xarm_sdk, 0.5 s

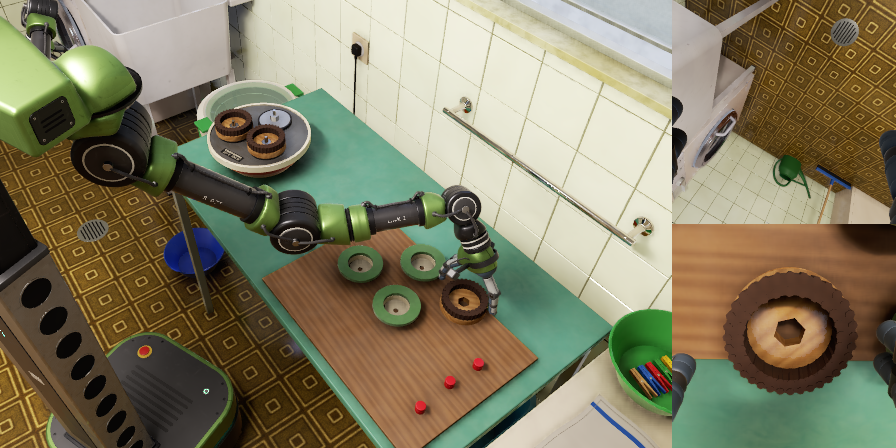R 467 -781 900, 0 0 -100, 28 96 0, 122, tips 0 -70 145, 12 69 147, -12 69 147. L 532 684 954, 33 34 -88, -94 6 -33, 126, tips 0 75 145, 12 -74 147, -12 -74 147. Base. Camera -372 -949 1981, 58 36 -73, 53 -85 0
right.set_servo_cartesian([466.7, -781.1, 899.9, 179.8, 0.2, 163.9])
right.set_gripper_position(819)
right.move_thumb(0.0, -69.9, 145.4)
right.move_index(11.5, 68.5, 146.9)
right.move_middle(-11.5, 68.9, 146.8)
left.set_servo_cartesian([531.8, 684.4, 953.8, -159.2, 20.2, -86.4])
left.set_gripper_position(850)
left.move_thumb(0.0, 75.2, 145.4)
left.move_index(11.5, -74.1, 146.5)
left.move_middle(-11.5, -74.1, 146.5)
base.move(0.0, 0.0, 0.0)

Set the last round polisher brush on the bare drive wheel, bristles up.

right.set_servo_cartesian([467.0, -778.5, 900.0, 179.9, 0.1, 163.9])
right.move_thumb(0.0, -70.1, 145.4)
right.move_index(11.5, 68.6, 146.8)
right.move_middle(-11.5, 68.9, 146.9)
left.set_servo_cartesian([531.8, 684.4, 953.9, -159.2, 20.1, -86.4])
base.move(0.0, 0.1, 0.0)
